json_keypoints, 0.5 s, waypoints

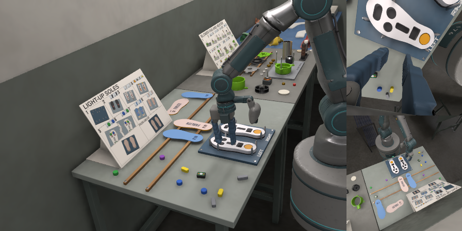R 350 200 889, -10 -5 -99, -93 -36 11, 38. Base. Camera -283 1122 1594, 63 -62 -46, -73 -67 -10
{"arm": {"points": [362.3, 206.5, 1008.1, 376.9, 210.7, 885.6, 323.1, 189.9, 892.2]}, "base": [0.0, 0.0, 0.000]}

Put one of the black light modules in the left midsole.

{"arm": {"points": [373.6, 341.3, 984.7, 387.7, 348.7, 862.3, 336.2, 322.5, 868.6]}, "base": [0.0, -0.1, 0.000]}
